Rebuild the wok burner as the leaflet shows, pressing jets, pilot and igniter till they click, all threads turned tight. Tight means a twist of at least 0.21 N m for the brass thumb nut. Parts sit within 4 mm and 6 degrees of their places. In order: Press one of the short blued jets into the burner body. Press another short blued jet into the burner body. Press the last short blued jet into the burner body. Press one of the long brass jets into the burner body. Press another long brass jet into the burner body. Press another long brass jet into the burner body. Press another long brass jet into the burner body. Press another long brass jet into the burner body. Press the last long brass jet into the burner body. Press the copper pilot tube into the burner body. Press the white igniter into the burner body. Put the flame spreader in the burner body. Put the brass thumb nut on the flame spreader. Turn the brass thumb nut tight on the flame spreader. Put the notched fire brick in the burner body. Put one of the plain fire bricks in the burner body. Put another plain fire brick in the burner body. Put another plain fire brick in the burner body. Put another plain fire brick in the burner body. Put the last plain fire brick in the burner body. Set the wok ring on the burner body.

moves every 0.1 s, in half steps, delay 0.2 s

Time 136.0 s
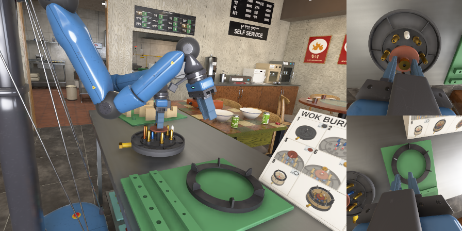C515 R529543412540591496540479411022e443539419 L484574471501600501542500409039e409527499

L500500500500384500500
L500500500500384500500
L500500500499384499500
L499500501499382499500
L499500501500382500484
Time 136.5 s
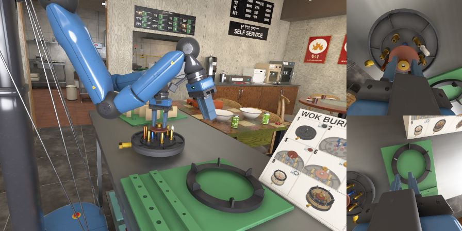C515 R529543412540591496540479411022e443539419 L484574471500600500599500487039e410527498

L500498500500384500500
L499498499500392500500
L499500499500432500500
L503500503501476499500
hold
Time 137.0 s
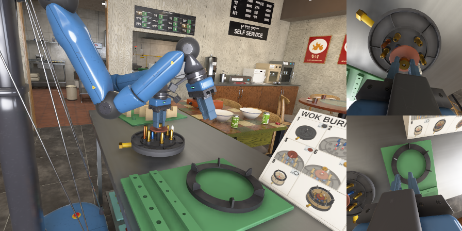C515 R529543412541591496540479411022e443539419 L483574471500600500562500579027e409527498

L503500503500500500495
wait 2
L503500503500550500500
L503500503500598500500
L503500503500616500500
L503500503500614500500
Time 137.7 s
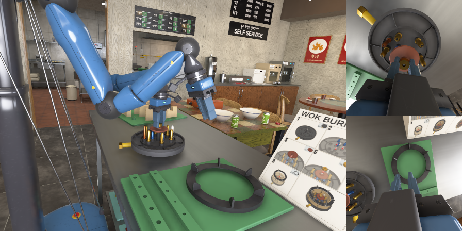C515 R529543412541591496540479411022e443539419 L483574471500600500569500572027e410527498

L503500503500586500500
L503500503500558500500
L503500503500544500500
L503500503500540500500
L503500503500540500500
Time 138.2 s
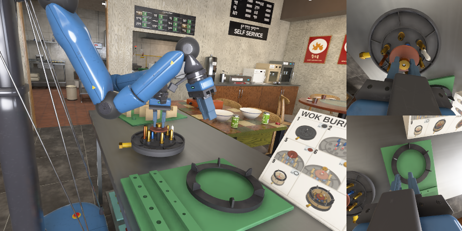C515 R529543412541591496540479411022e443539419 L483574471500600500600500495027e410527498

L503500503500546500500
L503500503501574499500
L503500503501598499500
L503500503500584500500
L503500503500556500500
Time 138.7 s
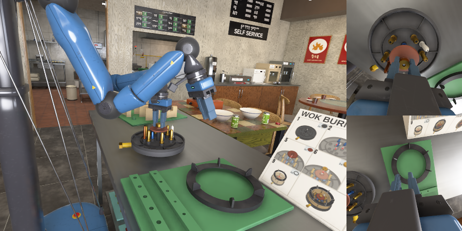C515 R529543412541591496540479411022e443539419 L483574471500600500587500450027e409527498

L503498503500542500500
L503498503500540500500
L503498503501542499500
L503498503501546499500
L503498503500572500500
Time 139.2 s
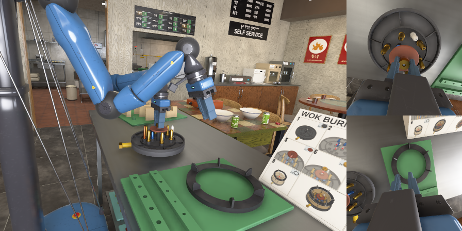C515 R529543412541591496540479411022e443539419 L483574471500600500544500410027e409527498

L503498503500602500500
L501498504501616499500
L501498504501620499500
L501498504500620500500
L501498504501618499500
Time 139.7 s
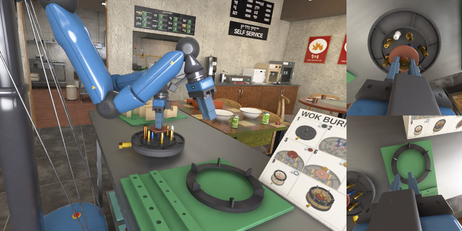C515 R529543412541591496540479411022e443539419 L483574471500600500474500403027e409527498

L501498504501618499500
L499500501500496500500
L500500500
hold
hold
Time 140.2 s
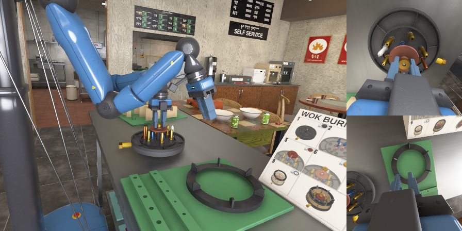C515 R529543412541591496541479411022e443539420 L483574471500600500415500448028e409527499

hold
L501500501500498500512
hold
hold
hold
L500498500
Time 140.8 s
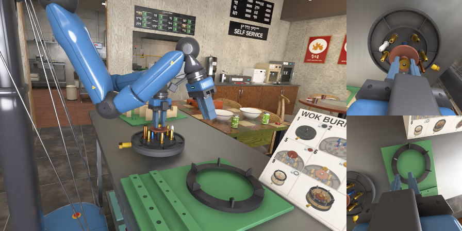C515 R529543412541591496540479411022e443539420 L483574471500600500421500438027e409527499

L499484499
L499464499
L501454516499506496500
L503452541499514493515
L506466577499524493500
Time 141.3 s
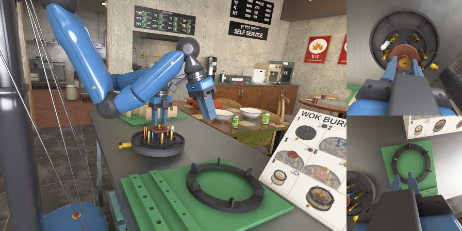C515 R529543412540591496540479411022e443539420 L483570471500600500422500438039e410527498

L508484608500532492500
L508496625502538493500
L507500626503540497500
L507500626506540500500
L507500626507540499500
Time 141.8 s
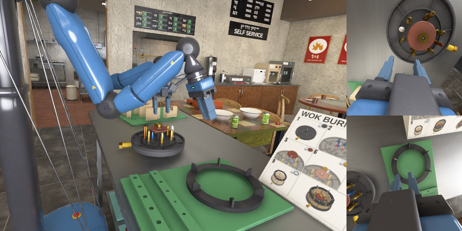C515 R529543412540591496541479411022e443539419 L485563493507600498409506459054e407531509

L507500626507540499500
L507500626506540500500
L507500626506540503500
L507500626504538507500
L505500625503538509500
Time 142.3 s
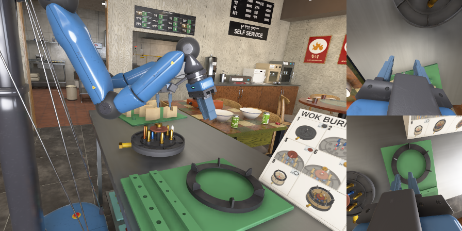C515 R529543412541591496540479411022e443539419 L487563528507600500400507496054e407532523

L504502623501540507500
L505506625500540506500
L507510626501540501500
L505524619503538500500
L506538610503534500500
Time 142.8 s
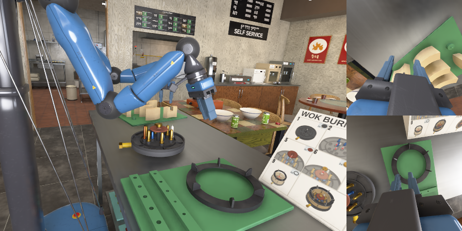C515 R529543412541591496541479411022e443539419 L488564563500600499406501533054e414524539

L505544581501526499500
L503542541501514499500
L501530513501506499500
hold
hold
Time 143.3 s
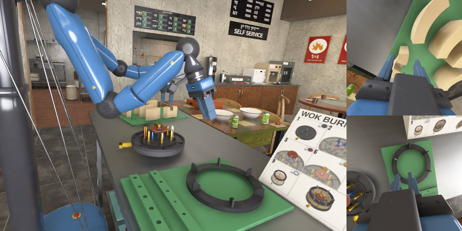C515 R529543412540591496541478411022e443539420 L489574588500600500418500557054e418515551

hold
L504520499
L507540499
L506548497
L503544500500500500460
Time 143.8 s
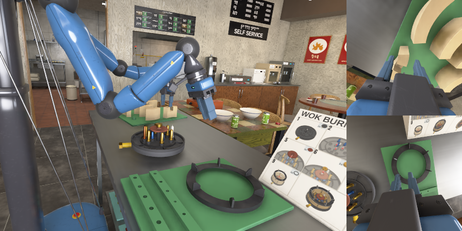C515 R529543412541591496540479411022e443539419 L489578588500600500418500558054e418514551

L500528500500500500460
L500512500500500500460
L500504500500500500460
L500498500500500500464
hold
